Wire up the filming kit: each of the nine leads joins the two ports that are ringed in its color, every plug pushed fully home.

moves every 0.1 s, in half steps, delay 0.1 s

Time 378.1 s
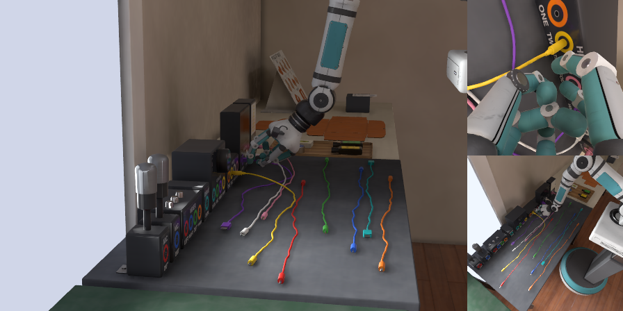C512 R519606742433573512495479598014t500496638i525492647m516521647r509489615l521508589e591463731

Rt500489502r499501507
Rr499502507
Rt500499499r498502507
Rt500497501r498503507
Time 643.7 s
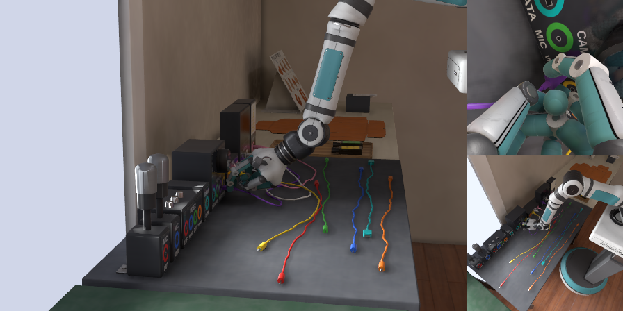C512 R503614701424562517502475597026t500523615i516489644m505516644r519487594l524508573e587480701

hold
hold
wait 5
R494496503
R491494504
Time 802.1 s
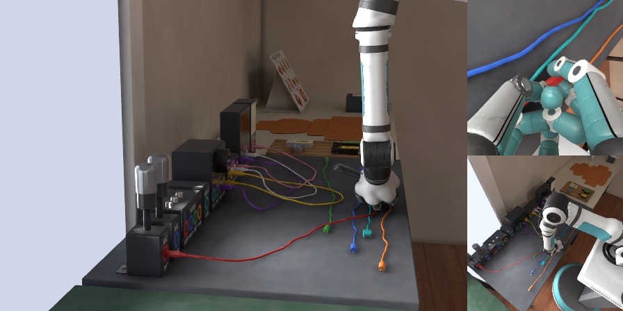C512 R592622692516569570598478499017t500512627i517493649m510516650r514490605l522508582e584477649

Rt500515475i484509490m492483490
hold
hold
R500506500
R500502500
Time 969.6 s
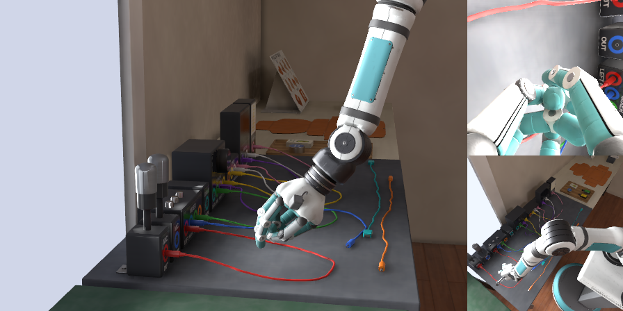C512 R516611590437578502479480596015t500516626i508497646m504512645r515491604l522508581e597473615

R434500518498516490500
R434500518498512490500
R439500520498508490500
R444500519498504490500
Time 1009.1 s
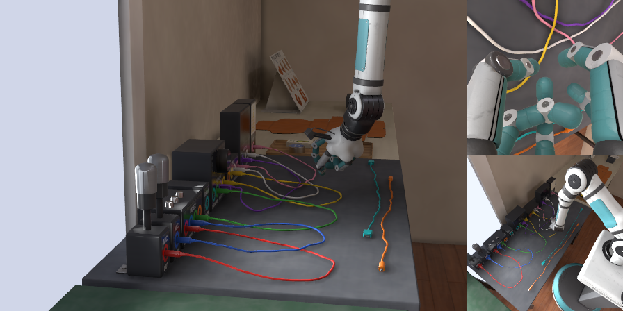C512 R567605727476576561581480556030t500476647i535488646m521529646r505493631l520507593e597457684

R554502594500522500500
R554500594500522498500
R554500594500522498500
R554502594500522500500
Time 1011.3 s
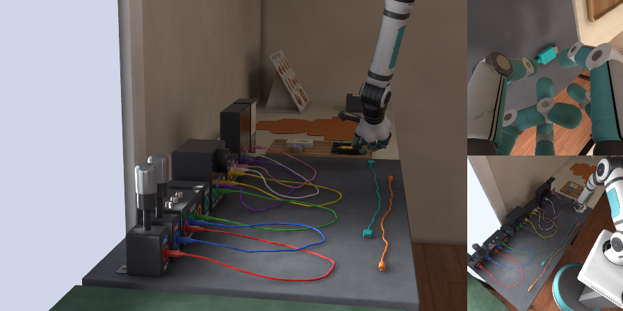C512 R607608797512577563598480506030t500476647i535488646m521529646r505493631l520507593e622466725

hold
hold
Rt500506500r502497495
Rt500522495r506492487
Rt500530483r507490484
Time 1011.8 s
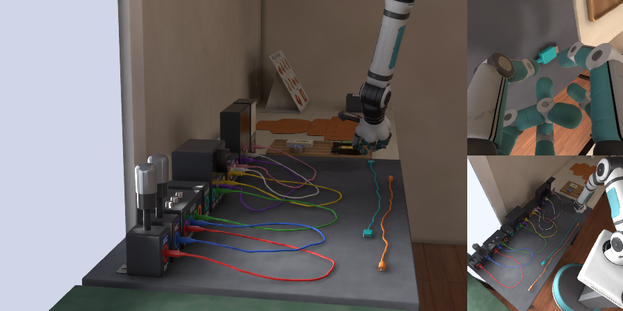C512 R607608797512577563598480506027t500484646i535488646m521529646r507490626l520507593e622466725

Rt500534471r506492485
Rt500530468r503494487
Rt500525472r501494488
Rt500523473r499494488
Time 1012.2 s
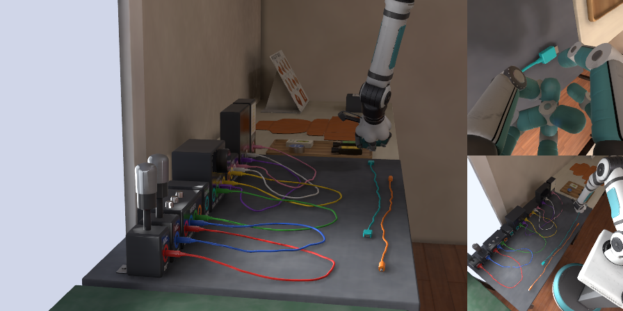C512 R607608796512577563598480506024t500505632i535488646m521529646r514489615l521507588e622466725

Rt500522473r499493487
Rt500521470r499492486
Rt500518470r499492486
Rt500518472r498492485
hold
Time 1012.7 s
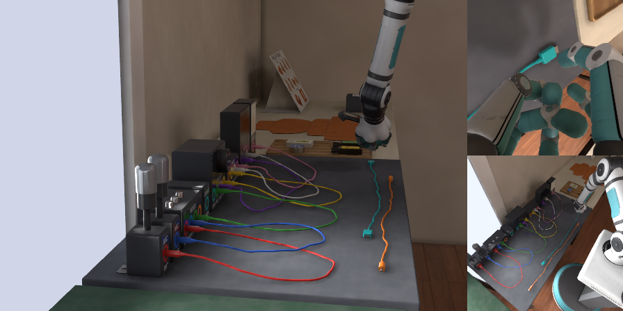C512 R607608796512577563598480506027t500511629i535488646m521529646r514491609l521508585e622466725

R502500500t500517471r498492485
R503512507502500500500
R503528516504502499500r498492484
R502538522504502499500
R504542522506500499500t500517472
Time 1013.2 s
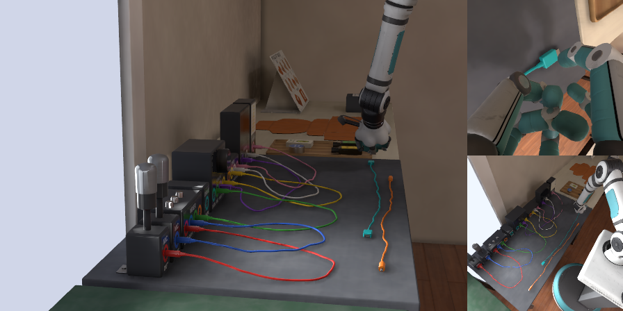C512 R608614800513575565598479505026t500511628i535488646m521529646r514491607l521508584e621472728

R505538515
R503532506
R500526500
R500522498
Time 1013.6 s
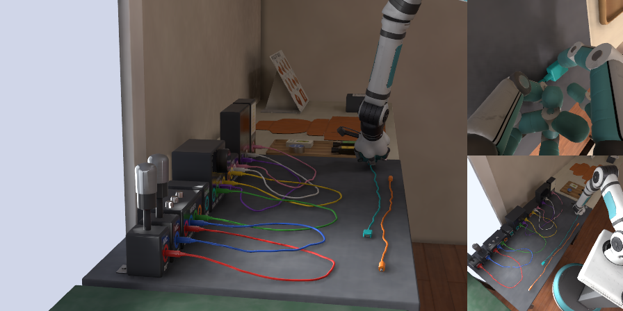C512 R608621802513574566598479505027t500511628i535488646m521529646r514491607l521508583e621478730

R500512498
R502502498
hold
hold
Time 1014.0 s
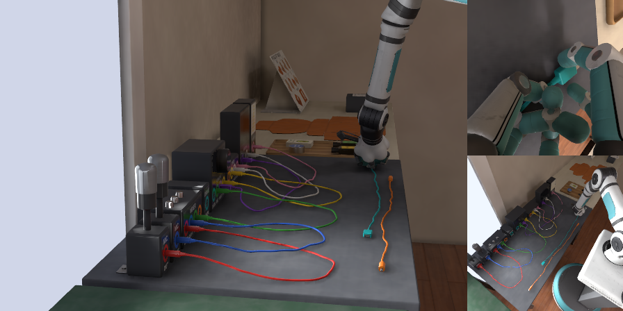C512 R608623802513574566598479505027t500511628i535488646m521529646r514491607l521508583e620481731

R502498500
R502498502
hold
hold
hold
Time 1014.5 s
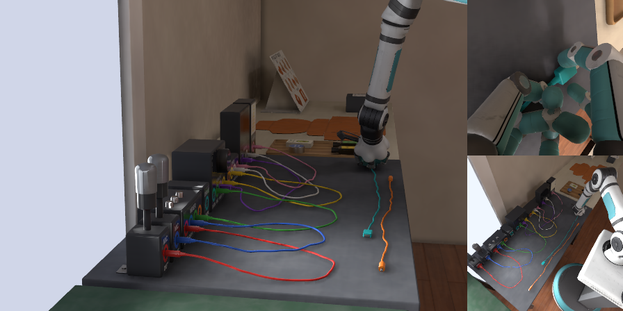C512 R608623802513574566598479505027t500511628i535488646m521529646r514491607l522508583e621481731

Ri490504501m493491501
hold
Ri488504500m493490500
hold
Ri490503498m495493498
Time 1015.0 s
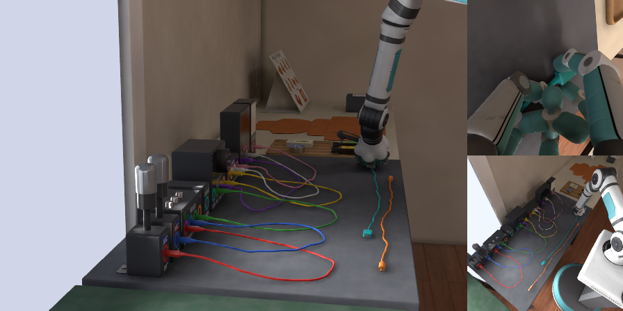C512 R608623803513574566598479505021t500511627i526491648m516522648r514491606l522508582e621481731

Ri488505496m494490496
Ri485507495m493487495
Rt500516475i484509493m493485493
Ri484510491m494484492
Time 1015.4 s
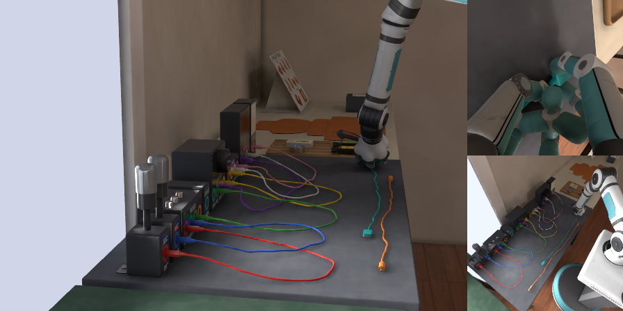C512 R608622803513573567598479504019t500512627i522491648m512520648r514491606l522508582e621481731

Ri486511491m496483491
Rt500516474i489512492m499483492
Rt500516473i491513492m502482491
Ri493514493m504481492
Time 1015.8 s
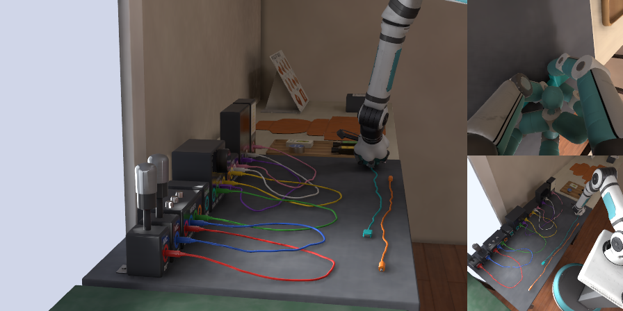C512 R608622803513573567598479504018t500512627i520491647m511519646r514491606l522508582e621481731

R503502493t500516476i494516493m505481492
R501498496
R502492498
R502488498
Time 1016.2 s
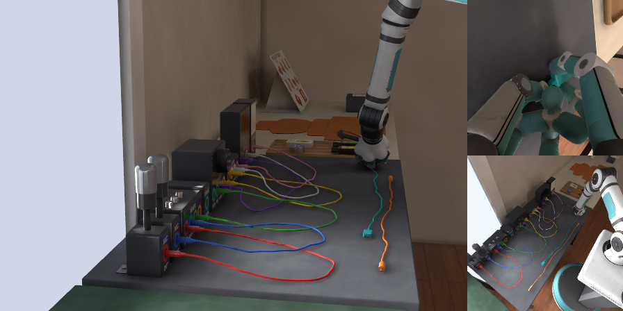C512 R608623803513574566598479505018t500512627i522491646m512519646r514491606l522508582e621481731

R502482498
R502482498
R502486498
hold
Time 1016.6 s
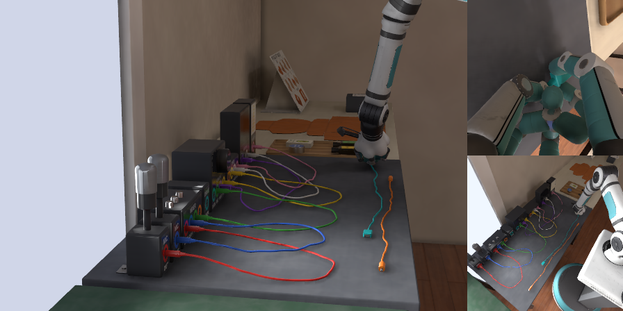C512 R608620803513574566598479505019t500513627i522491646m512519646r514491606l522508582e621478730

hold
hold
R500496500502494500500
R498494502502488500500
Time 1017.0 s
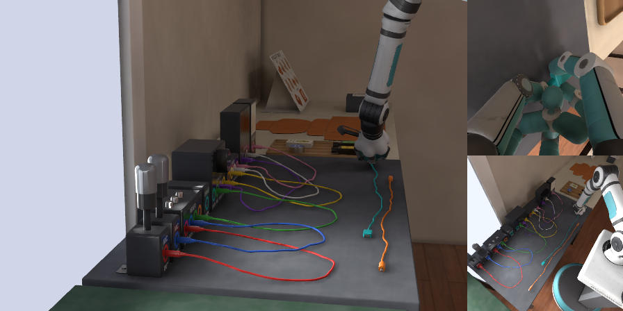C512 R608619803512574566598479505019t500513627i522491646m512519646r514491606l522508582e621478730

R499492504500480502500
R499490506500472502500
R498490509500466500500
R496488509500464500500
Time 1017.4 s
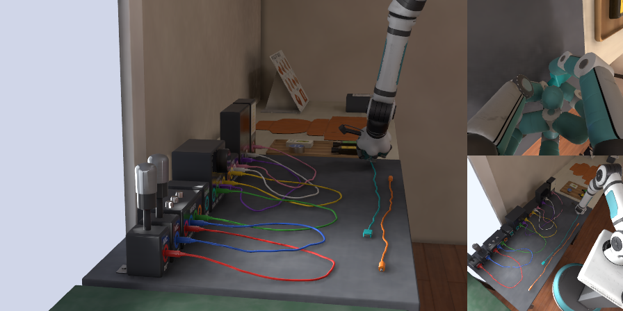C512 R607618804498574568595479525019t500513627i522491646m512519646r514491606l522508582e626476732

R496488509500464500500
R496488509502462500500
R493490507500462502500
R493490505500462502500
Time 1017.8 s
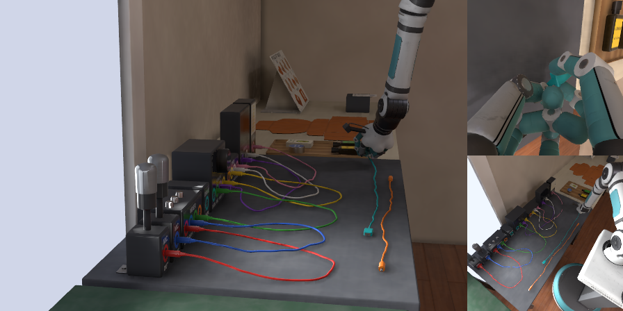C512 R605616806480573565584479550019t500513627i522491646m512519646r514491606l522508582e632474735

R493490505500462500500
R491490504500464500500
R489490504500464502500
R487490505500462502500
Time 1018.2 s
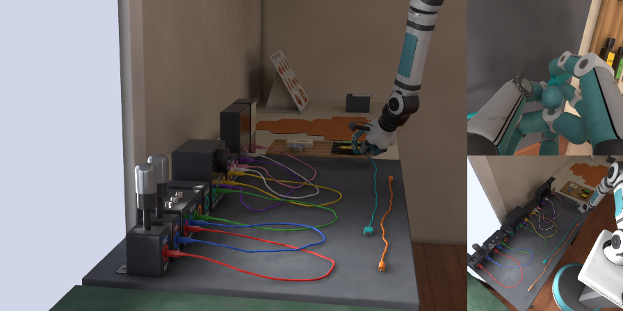C512 R602614808465573558570479568019t500513627i522491646m512519646r514491606l522508582e637473737

R486492503500462500500
R486492501500462500500
R484492499500462500500
R484492499500462500500
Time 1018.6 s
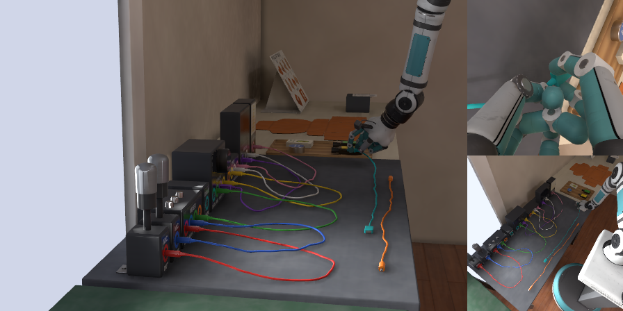C512 R599613808450573546548479585019t500513627i522491646m512518646r514491605l522508582e642474739

R482492499500462502500
R481492497500462502500
R478494494500462500500
R478494490500462500500
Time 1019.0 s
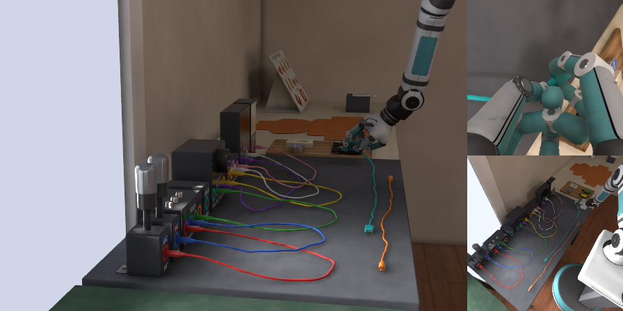C512 R594612808439573531523479595019t500513627i522491646m512518646r515491605l522508582e645476741

R477494486500464500500
R478494482500464500500
R476494478500462500500
R475492474500462500500
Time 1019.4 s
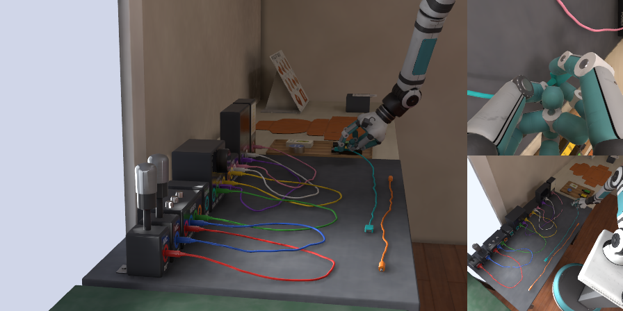C512 R588611804433573511493479598019t500513626i522491646m512518646r515490605l522508581e645480742

R474494468500464500500
R473494462500464500500
R469494455500462500500
R468494449500462502500
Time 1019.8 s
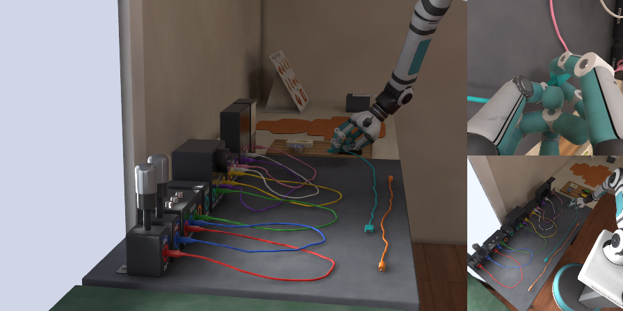C512 R581610796433573492466479592019t500513627i522491646m512518646r515490605l522508581e643483742

R467494441500464502500
R465494435500464500500
R466494425500464500500
R464494415500468500500
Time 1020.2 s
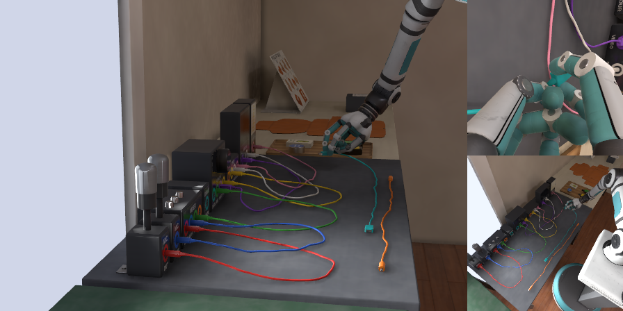C512 R574609781437573474443479579019t500513626i522491646m512518646r515490605l522508581e637483740

R465494409500472500500
R467494409500478500500
R470496406498482500500
R472496406498486500500
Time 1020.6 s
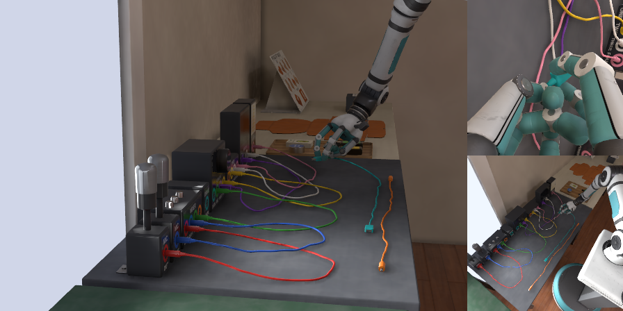C512 R567609764442573465431479569019t500513627i522491646m512518646r515490605l522508581e631479736

R474498405500490500500
R476496405500494500500
R478496402500496500500
R478498404
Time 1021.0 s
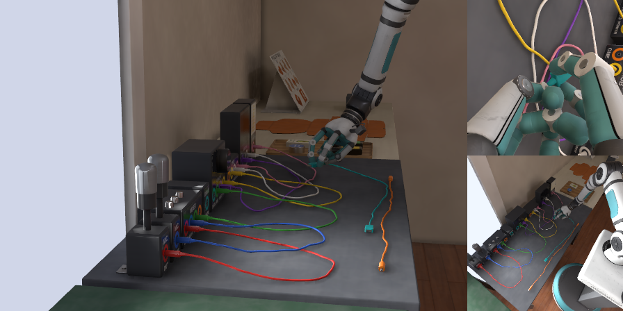C512 R561609743445573461426479564020t500514626i522491646m512518646r515490605l522508581e623473730

R480498404
R480498402498502502500
R478498404500506502500
R478498404500508500500
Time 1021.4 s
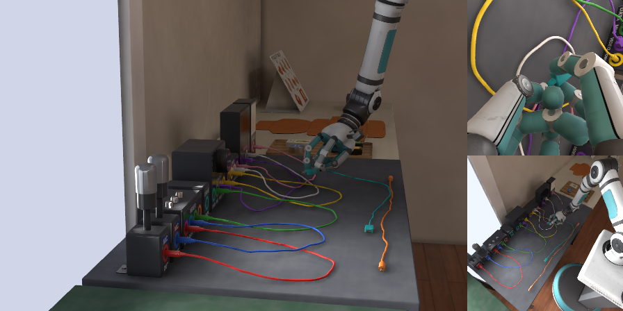C512 R556609722444573461427479565020t500513626i522491646m512518646r515490605l522508581e616468722

R476498405500510500500
R474500405498512500500
R472500404498516500500
R468500406500522502500
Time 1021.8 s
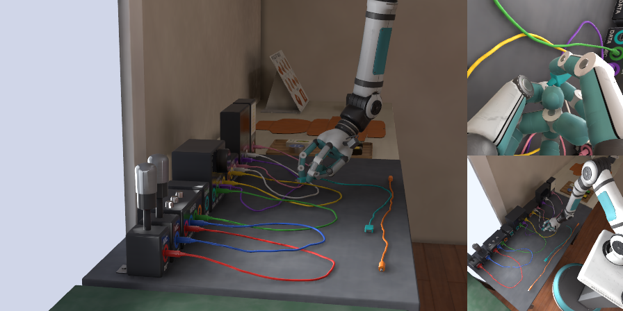C512 R550609699441573467434479572020t500514626i522491646m512518646r515490605l522508581e605463707

R465500411500528502500
R462500418500532500500
R460502430500536500500
R461502442500538502500
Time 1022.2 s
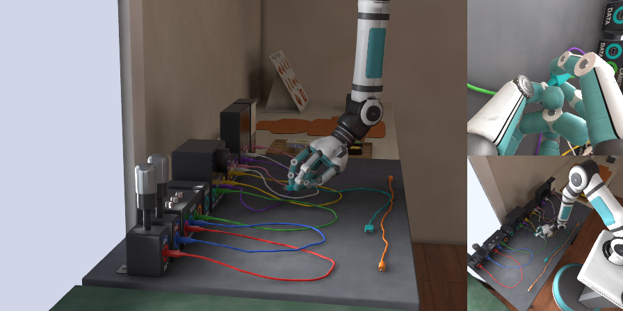C512 R541609682435573482452479585020t500514626i522491646m512518646r515490604l522508581e595462688

R456504451500538502500
R449504459498536502500
R442506472498534502500
R435506488501530504500
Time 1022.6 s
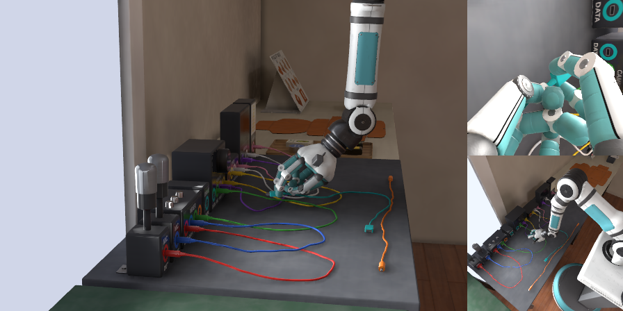C512 R531611674432573497474479594020t500514626i522491646m512518646r515490604l522508581e590464675

R436508506501520504500
R441506519501512504500
R446506528501510504500
R448506528501508504500
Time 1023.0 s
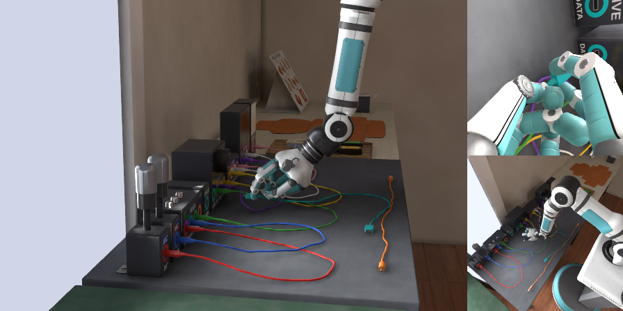C512 R516613676430571508489478597020t500514626i522491646m512518646r515490604l522508581e587470669

R452504525500506502500
R461502522500504502500
R480500514
hold
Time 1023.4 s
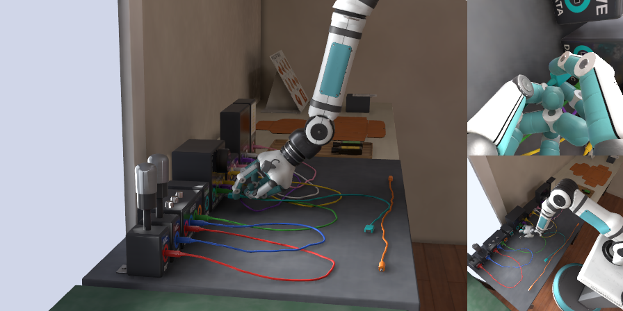C512 R508614681429570510492478597020t500514626i522491646m512518646r515490604l522508581e585474670

hold
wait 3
R501498504
hold
hold
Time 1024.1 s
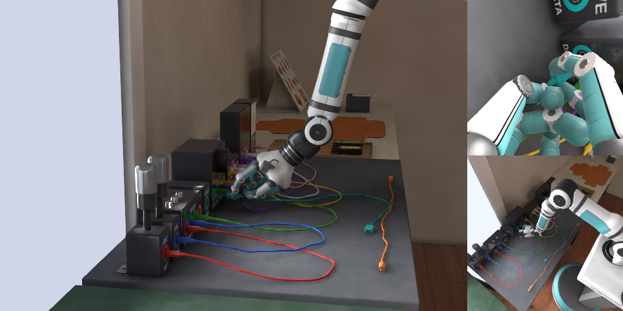C512 R507614681429570510492477597020t500514626i522491646m512518646r515490604l522508581e585474670

R502498502
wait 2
R493498503
R483498507
R481500508502498500500
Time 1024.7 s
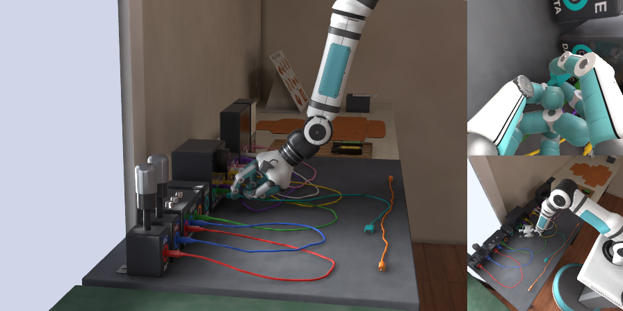C512 R507614681429570510492477597020t500514626i522491646m512518646r515490604l522508580e585474670

R481500508
R487498505
R491498504
R496498503
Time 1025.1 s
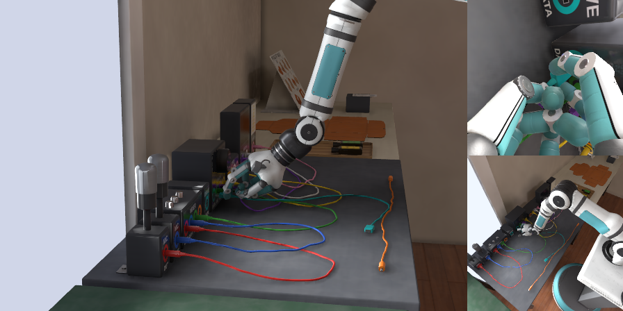C512 R502614682429570510491477597021t500514625i522491646m512518646r515490604l522508580e585476671

R498498502
R498498502
R498498502
R498498502
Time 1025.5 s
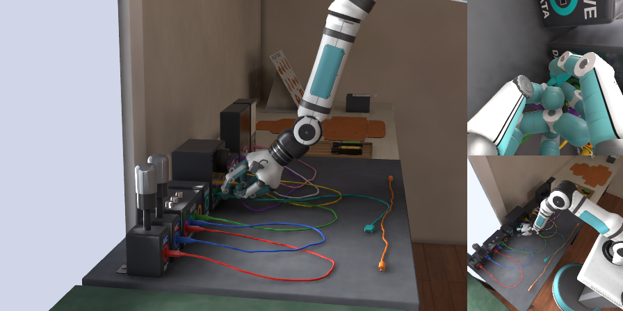C512 R501615683429570510491477597020t500514626i522491646m512518645r515490604l522508580e585477671

R498498500
R496498501
hold
R496496503
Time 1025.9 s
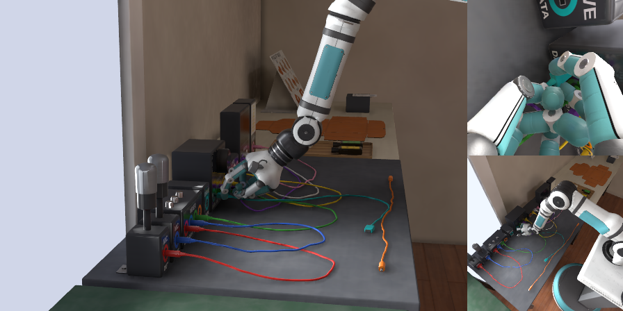C512 R501615683429570510491477597020t500514625i522491646m512518645r515489604l522508580e585477671

hold
hold
hold
R496496501
R494496501
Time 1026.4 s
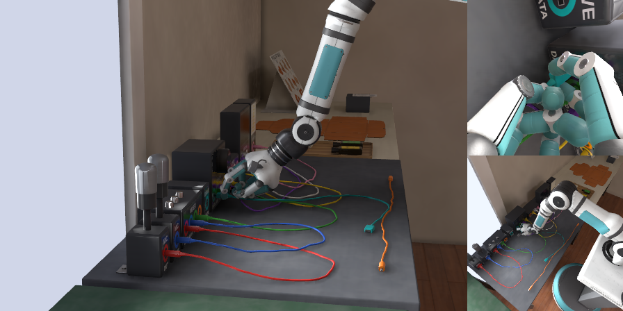C512 R501615683429570510491477597020t500514625i521491646m511518645r515489603l522508580e585477671

R492494501500500502500
R490496502
R490496502499500504500
hold
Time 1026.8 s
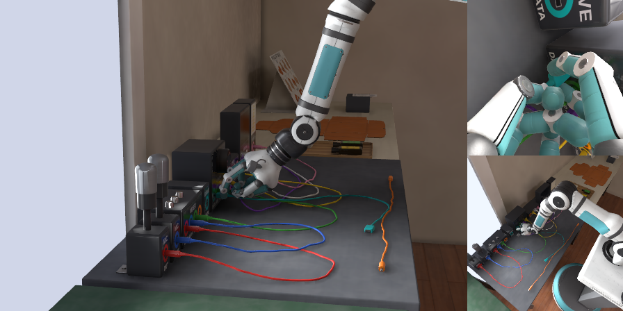C512 R500614683429570511491476597019t500515625i520490645m509517644r515489603l522508580e584477671

R493496503
hold
hold
R493496503500500502500
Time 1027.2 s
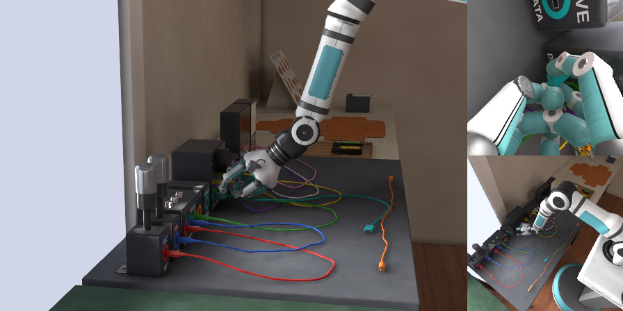C512 R499614683428569510491477597019t500515625i519490645m509517644r515489603l522508580e584477671

R491496504501500504500
R491496504501500506500
R491496504501500506500
hold
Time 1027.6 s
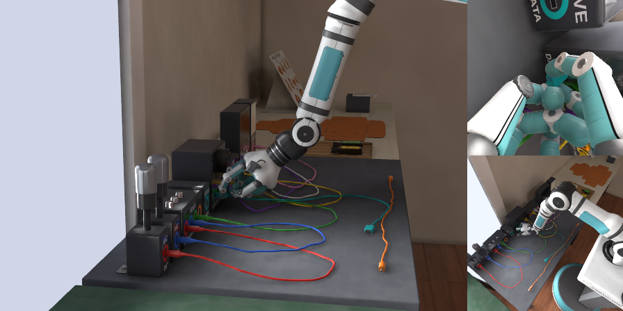C512 R499614683426567510492476597019t500515625i518490644m508517643r515489603l522508580e584478671

hold
hold
R496496503500500498500
R500496502499500496500
R504498501499500494500
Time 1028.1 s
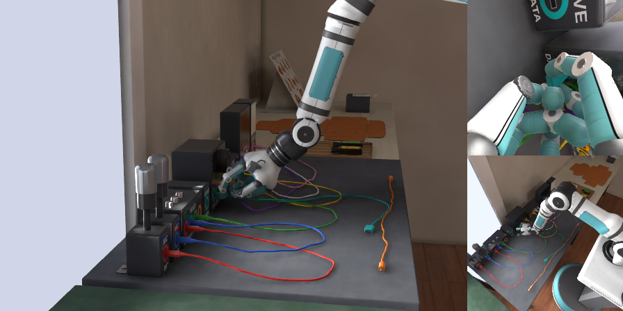C512 R499614683427567510491476597019t500515625i518490644m508517643r515489603l522508580e584478671

R506498501499502494500
hold
hold
hold
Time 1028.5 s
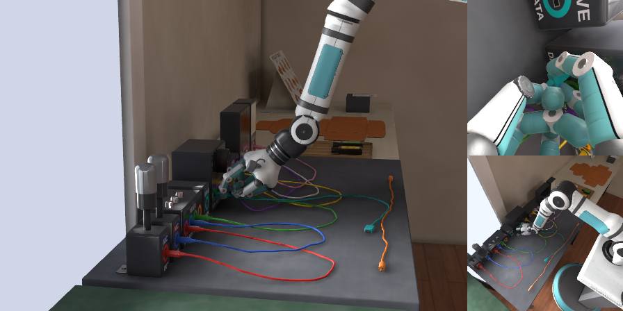C512 R500614683429570511491477597020t500515624i520490645m510517644r516489603l522508580e585477671

Ri510497498m506508498
Rm506508499
Rt500513477i510497498m506508498
Rt500513476i509496500m505508498
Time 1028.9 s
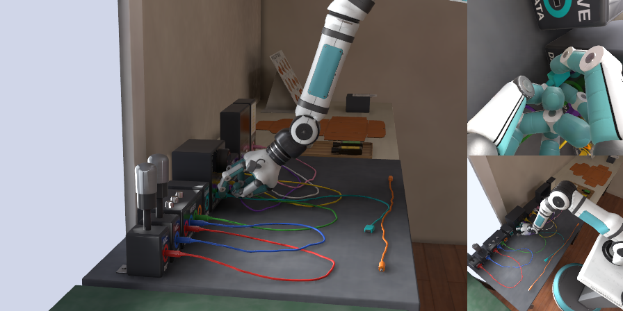C512 R500614683429570511492477597023t500515625i527488643m513521642r516489603l522508580e585477671

R500496502t500513475i503499501m506509498
Ri500500502m508512501
Rt500513478i497501502m512516505
Rt500513478m514516506
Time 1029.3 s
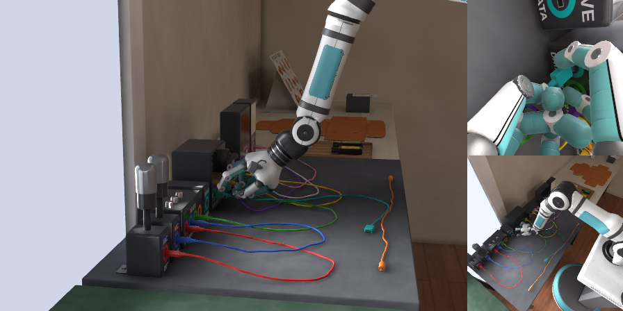C512 R501615682429570511492476597028t500515624i531486645m516527640r516489602l522508579e584477670

Rt500513477m513513505
Rt500513476m512510504
Rm510508504
Rm508505504
R495490505498498498500m505502502
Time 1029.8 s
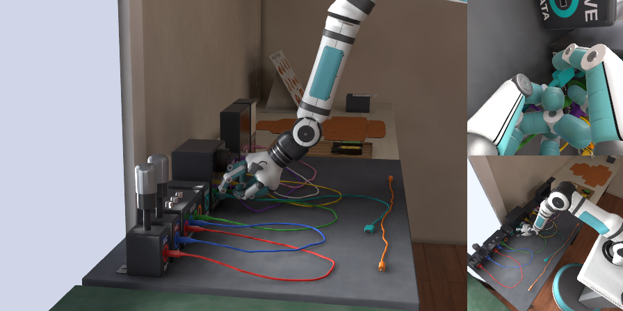C512 R501615682429569511492476597032t500514625i529487645m521532646r516489602l522508579e584477670

R507490505497498496500m501499499
R519492505497498493500m498497496
R523504502496498491500m497498496
R518514501498500490500i501501500m496497496
